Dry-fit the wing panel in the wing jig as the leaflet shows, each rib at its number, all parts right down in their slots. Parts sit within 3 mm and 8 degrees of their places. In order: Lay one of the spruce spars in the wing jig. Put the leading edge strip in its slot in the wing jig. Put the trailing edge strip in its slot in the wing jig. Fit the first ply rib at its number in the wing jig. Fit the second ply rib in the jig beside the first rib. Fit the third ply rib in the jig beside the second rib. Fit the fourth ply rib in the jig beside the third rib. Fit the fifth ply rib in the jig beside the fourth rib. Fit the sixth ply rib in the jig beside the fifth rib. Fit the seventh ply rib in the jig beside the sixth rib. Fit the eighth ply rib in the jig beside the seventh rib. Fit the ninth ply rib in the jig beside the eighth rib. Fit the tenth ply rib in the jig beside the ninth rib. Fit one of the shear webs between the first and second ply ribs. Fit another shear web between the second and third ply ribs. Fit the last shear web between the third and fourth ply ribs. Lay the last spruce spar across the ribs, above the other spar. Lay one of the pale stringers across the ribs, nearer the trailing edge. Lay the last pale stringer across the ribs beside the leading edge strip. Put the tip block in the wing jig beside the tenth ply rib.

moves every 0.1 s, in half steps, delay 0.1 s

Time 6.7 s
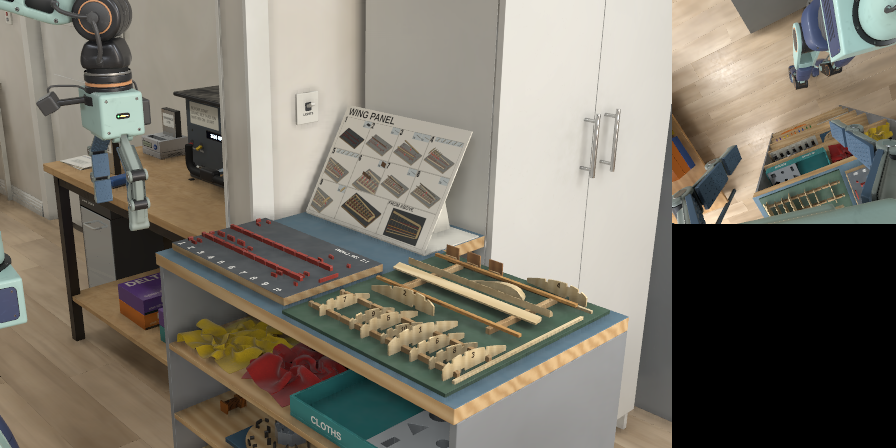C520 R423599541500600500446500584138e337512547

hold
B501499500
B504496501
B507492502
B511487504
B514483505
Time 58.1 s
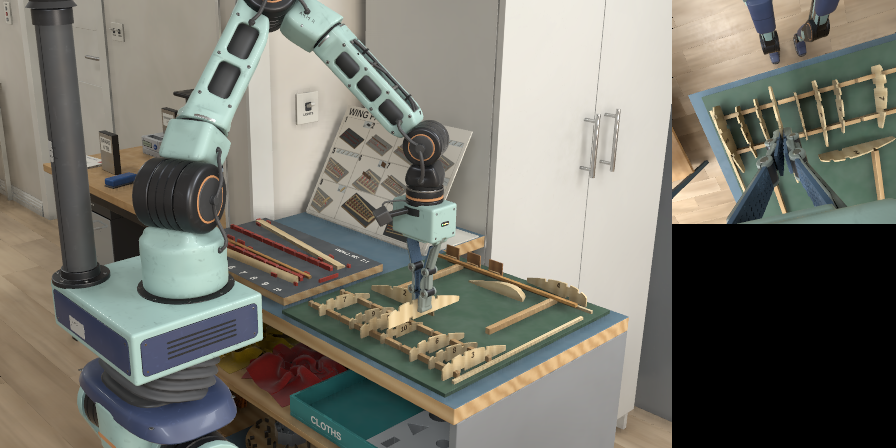C520 R538655592500600501435500576002e472529607

R495488506
R485476519
R465474543
R447478568
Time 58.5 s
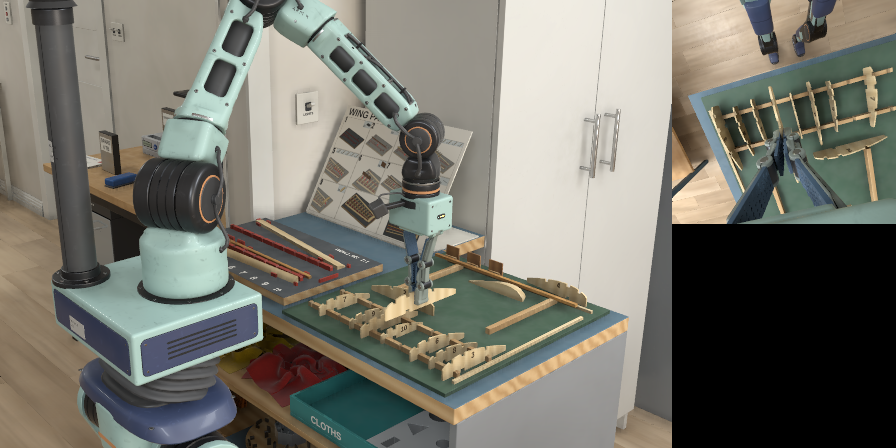C520 R534651597500600501435500576002e466526606

R439486582e432490513
R436496583e435498517
R437500586e440500512
R437500586e445502510
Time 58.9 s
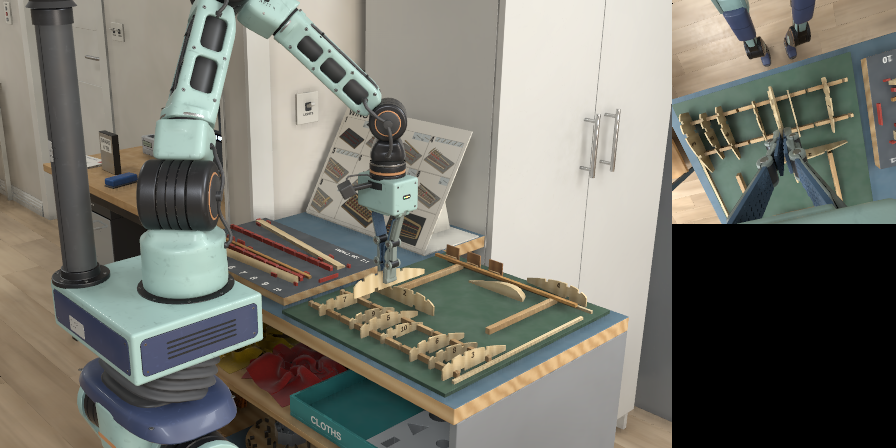C520 R519650615501600500435500576002e451525609

R436500583e447504511
R435500585e447506511
R435500585e449508512
R434500587e450512513
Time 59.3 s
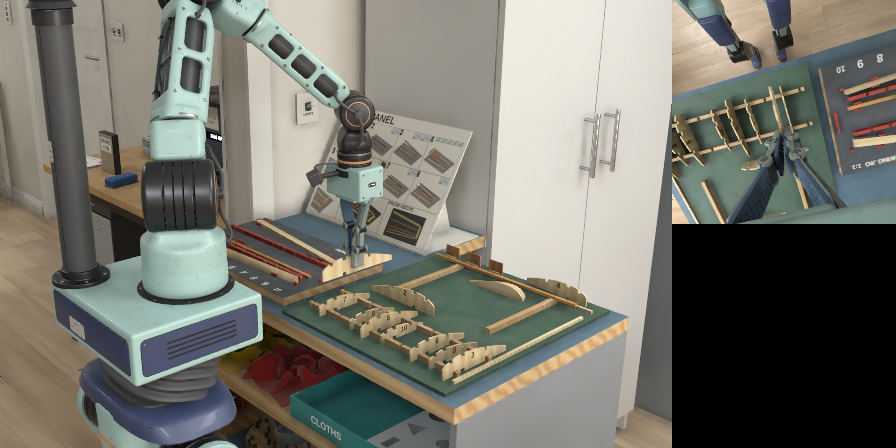C520 R505649634500600500435500576002e439526612

R437500586e455514513
R436500583e457516513
R435502585502498501500e458520514
R434502587e460522515
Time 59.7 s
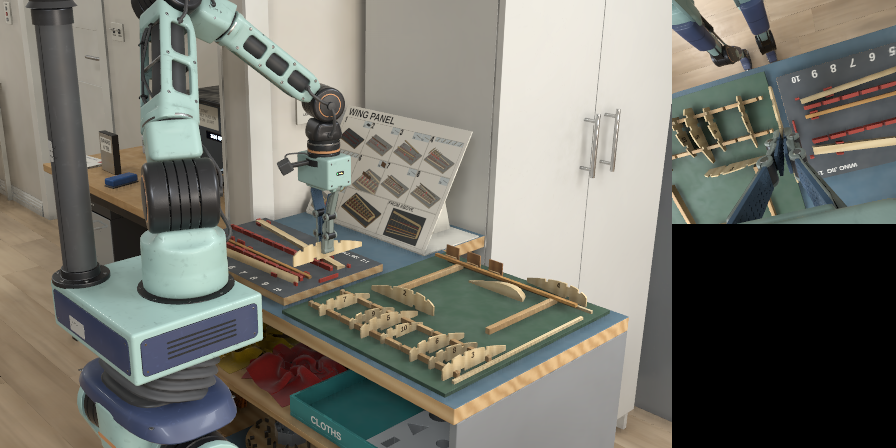C520 R490649653500600500434500575002e428530615

R435500585e464524517
R435500585e466526517
R434500587e468530518
R437500586e471532520
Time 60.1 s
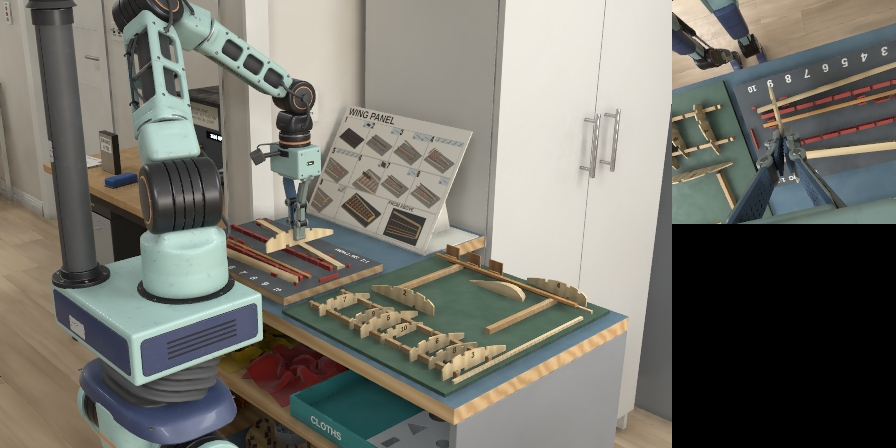C520 R476649671500600500434500575002e420537619

R434500587e475534522
R435502585e479536523
R435502585e482540525
R435500585e487542525
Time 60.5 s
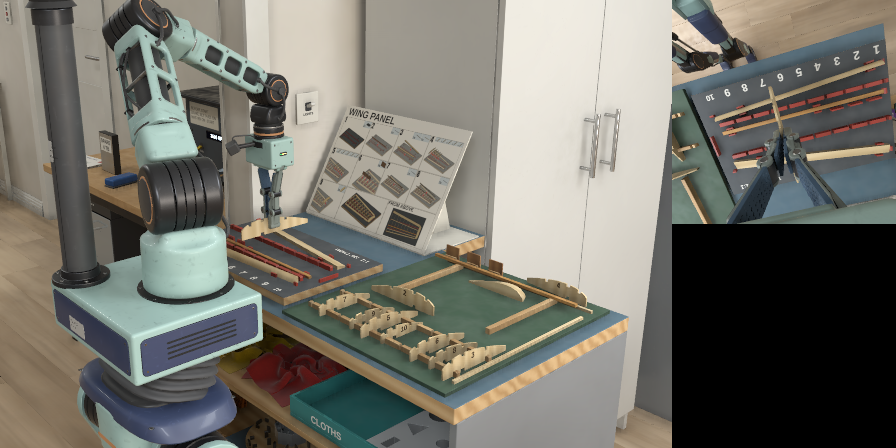C520 R461650690500600500434500575002e414545625

R435500585e492544527
R437500586e498548530
R437502586e503552532
R434504587e510558535
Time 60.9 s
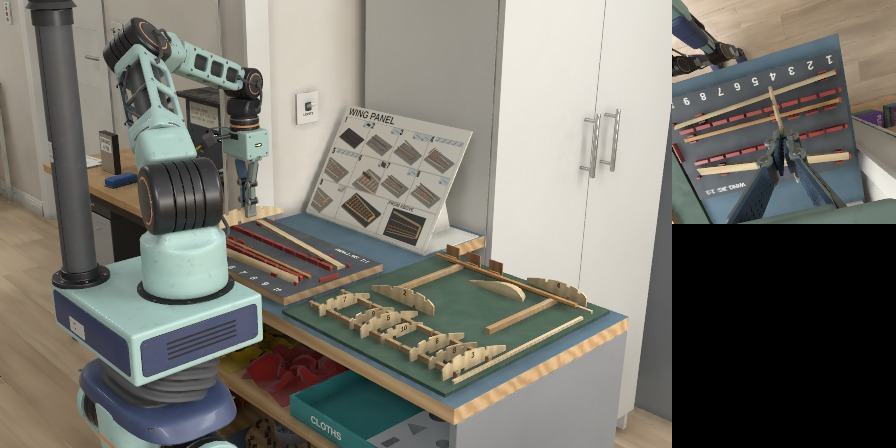C520 R445649711500600500434500575002e414557631

R434508587e519568540
R441514583e529578542
R453530564
R469542545
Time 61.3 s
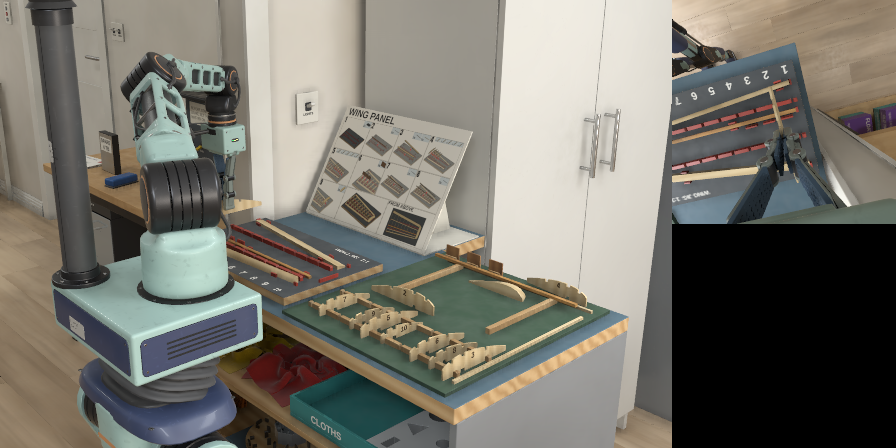C520 R433654727501600499434501575002e419574640

R486540522
R497530507
R502514501
R502504501
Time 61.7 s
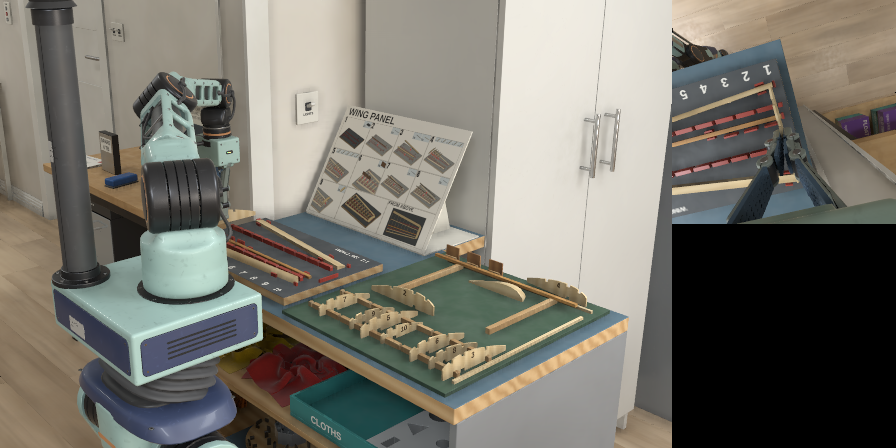C520 R432660729500600501434499575002e421579642

hold
R500500500
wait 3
R500508500
R500516500
R500520500
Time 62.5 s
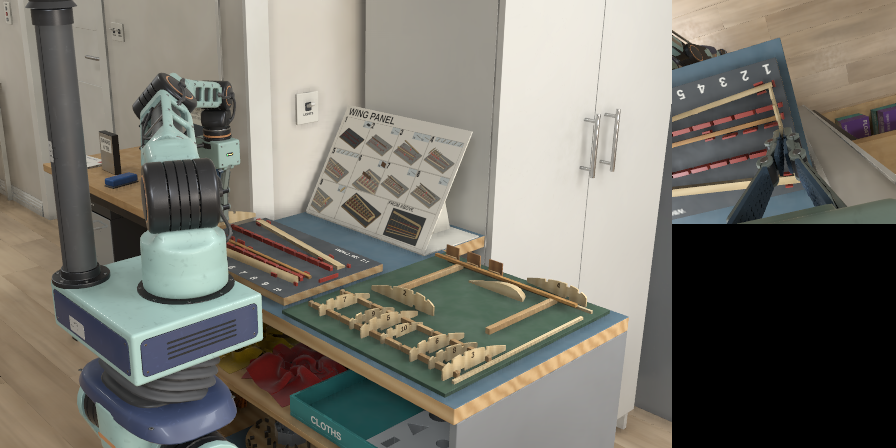C520 R431662729500600501434499575002e421580642

R500518500
R500514500
R502510501
R502506501
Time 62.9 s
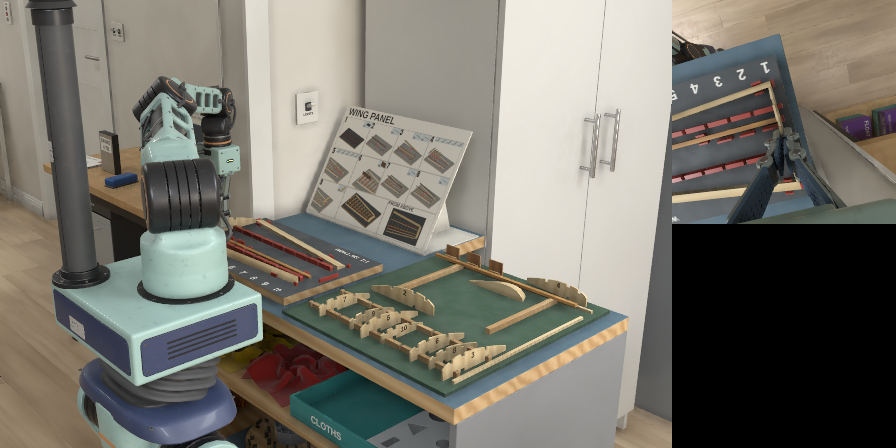C520 R432665729500600501434499575002e421581642

R500502500
hold
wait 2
R500500500500500500514
R500500500500500500506
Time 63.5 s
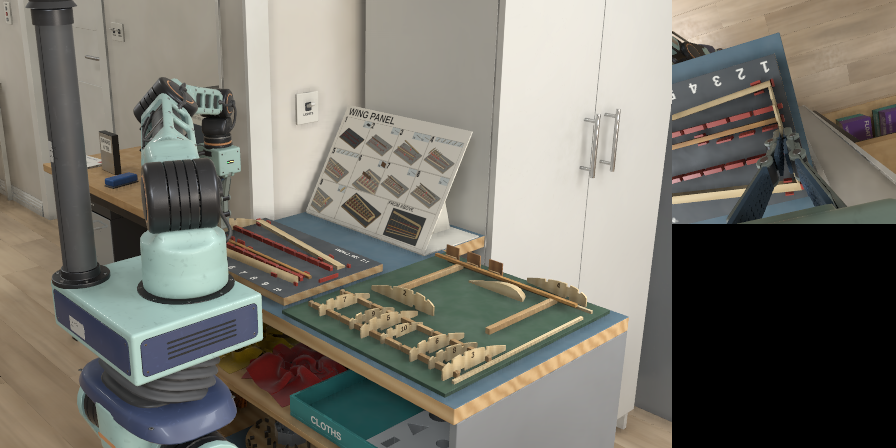C520 R432665729500600501434499575002e421581642

hold
hold
hold
hold
R500490500
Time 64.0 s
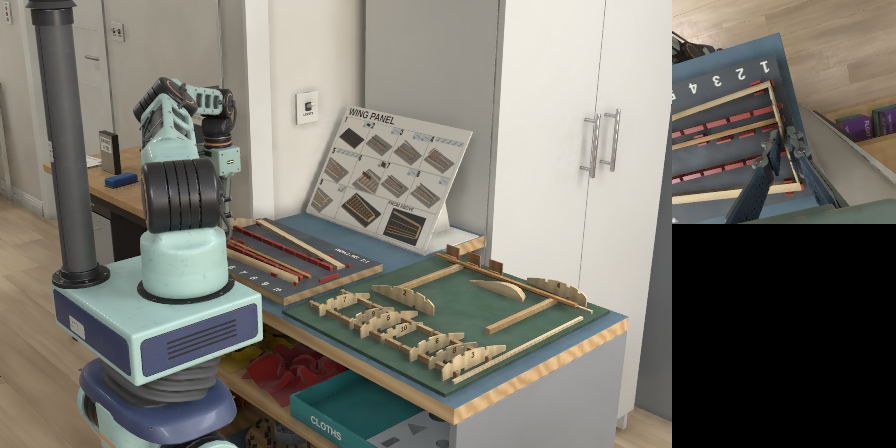C520 R432665729500600501434499575012e421581642

R500474500
R501450498500498500500
R508432493500496500500
R536440468500488500500
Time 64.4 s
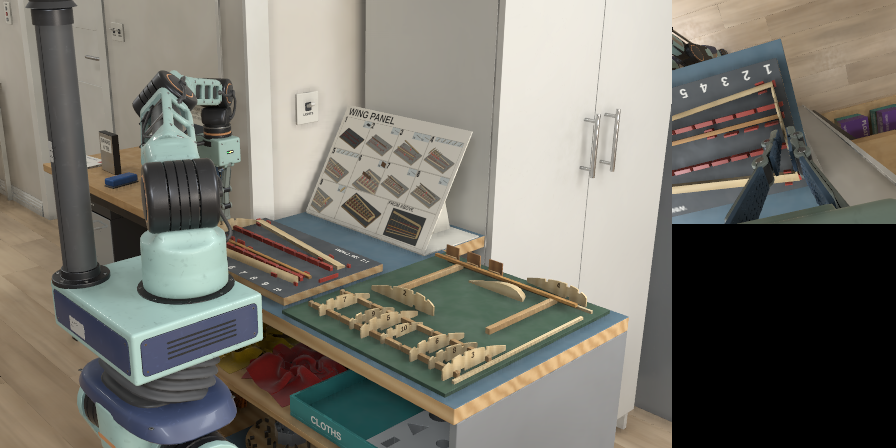C520 R433653727500600501432499573012e421575641

R564462441500478500509e473420468
R575480426500472500500
R577492423498470499500
R579498422498468499500
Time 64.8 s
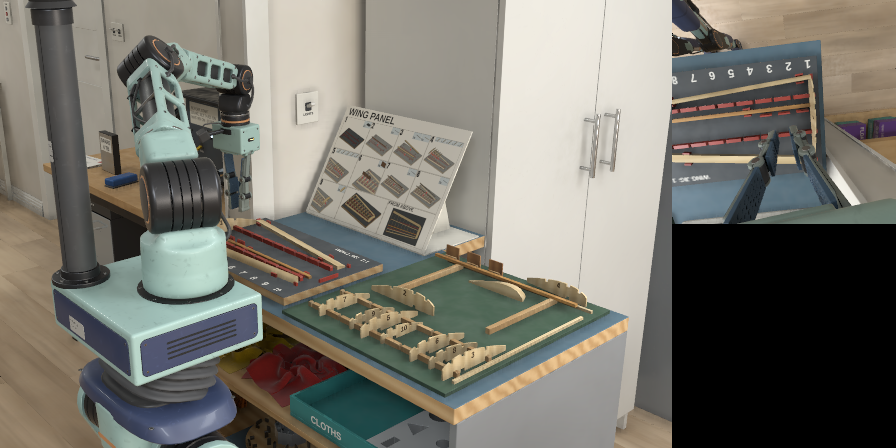C520 R450649711499600501418498557021e417558633

R581500423498466499500e512448474
R579500422499464497500
R578500424497462497500
R580500424496462498500
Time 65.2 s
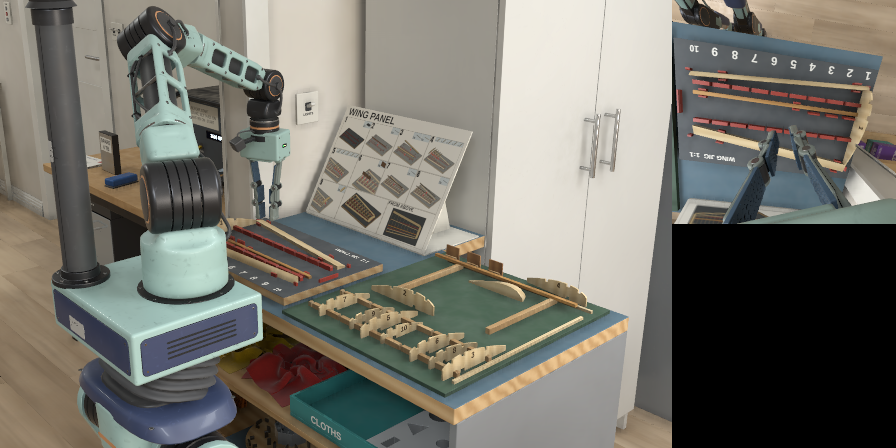C520 R465649697500600501407499536021e422546628

R579500426498460499500e538462480
R578498424498460499500e538464480
R576498425498460499500e542466480
R580500424498458499500e549468478
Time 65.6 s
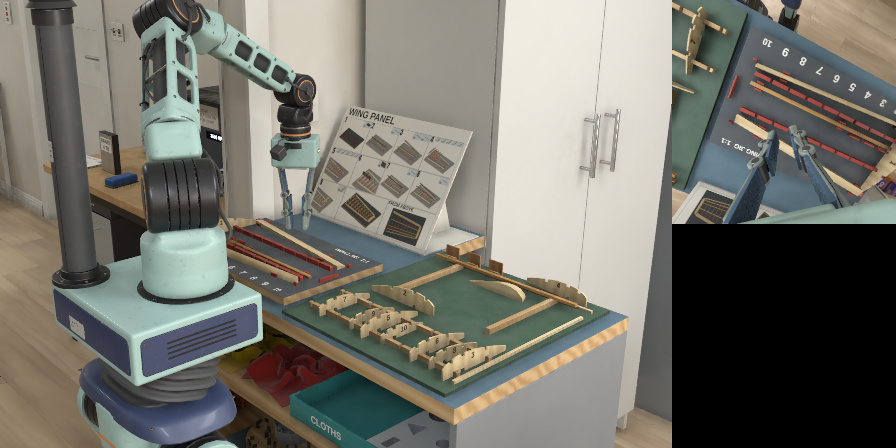C520 R483649680500600501400500506021e431537623

R578500424498458499500e551472479
R578500424498460499500e552474477
R578500424500460500500e554478478
R578500425500462500500
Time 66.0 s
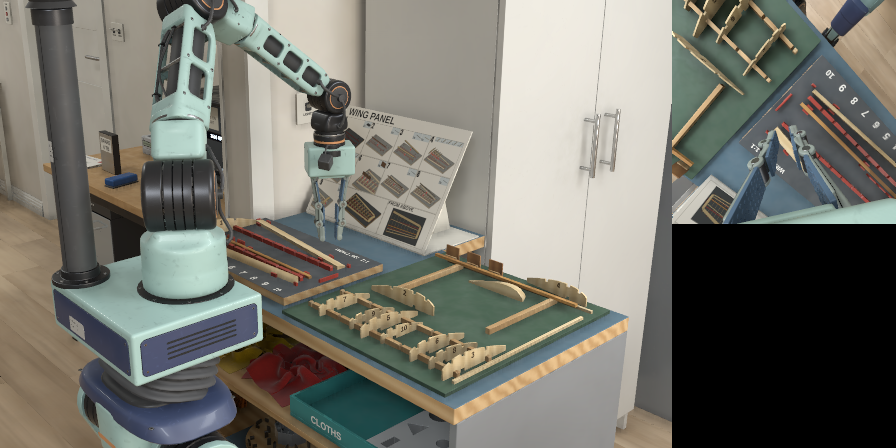C520 R503649661499600501404500471021e443531618

R578500424498464499500
R578500425498466499500
R578500425500466500500e553492480
R578504424500468500500
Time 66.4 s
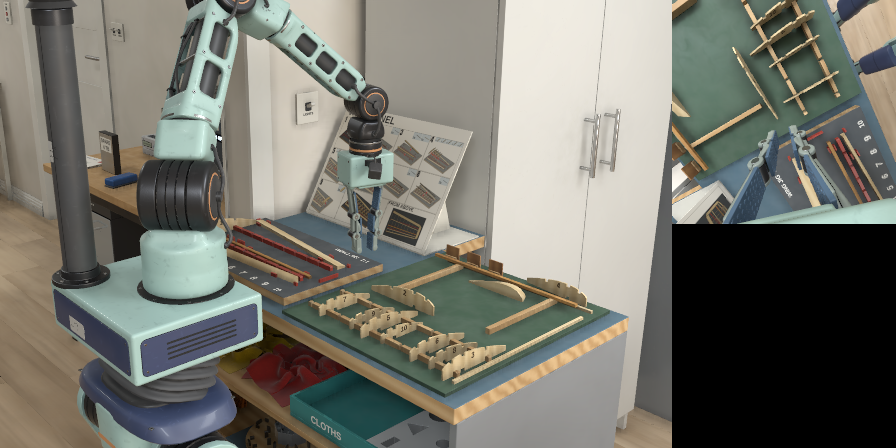C520 R521649644499600501415500447021e456528612

R574510428499472497500
R565524439499478497500
R546538457500484500500
R522536479500492500500
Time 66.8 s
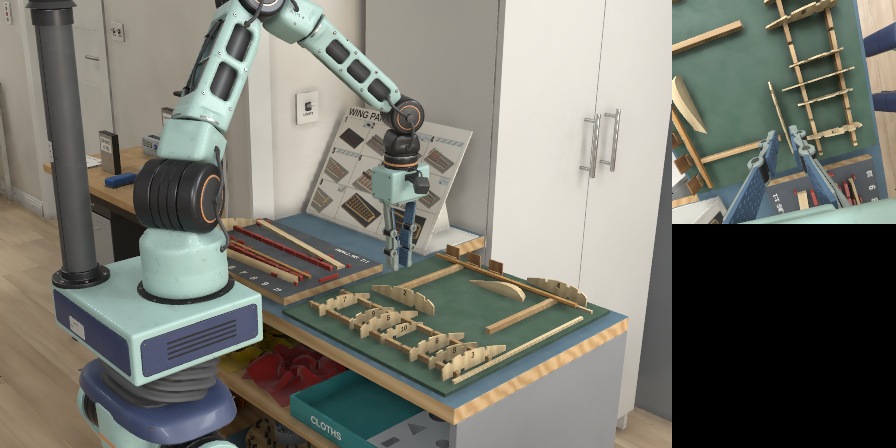C520 R533656633499600501424500435021e468530610

R505528494
R498516499
hold
hold
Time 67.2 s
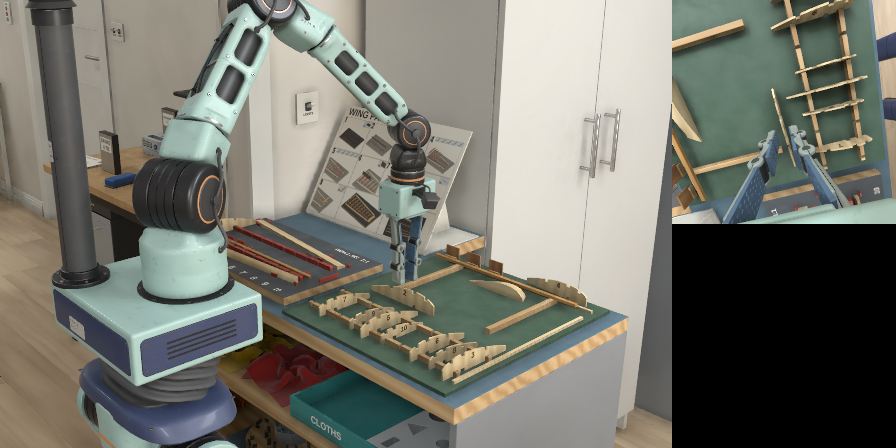C520 R533659632500600501424500435021e470531611

hold
hold
R500512500e500508511
R501524498
R502534501
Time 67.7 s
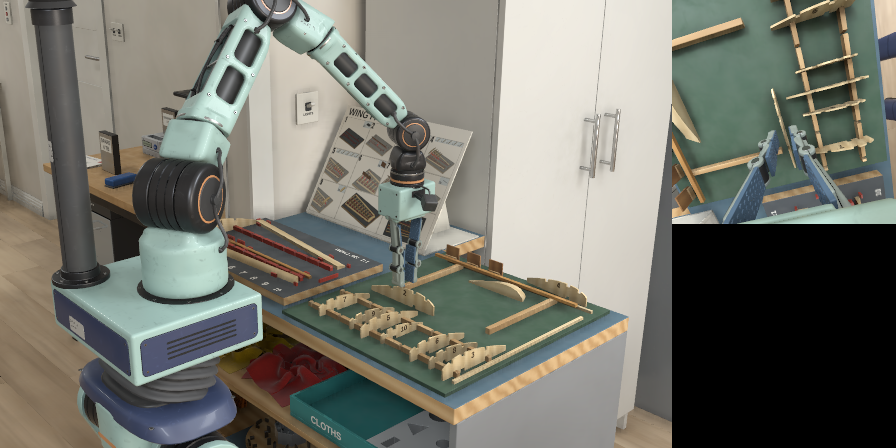C520 R533662632500600501424500435021e471533613

R502538501
R500530500
R501516498
R498506499
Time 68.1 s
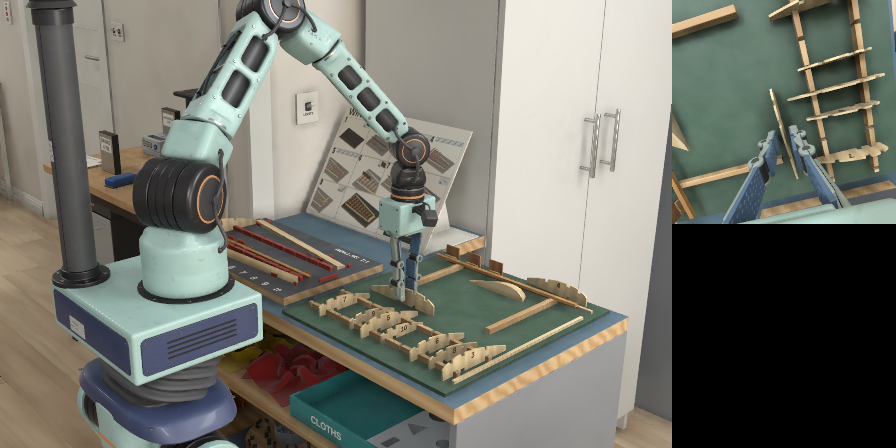C520 R533667632500600501424500435021e474536614

hold
hold
R500500500500498500479
hold
hold
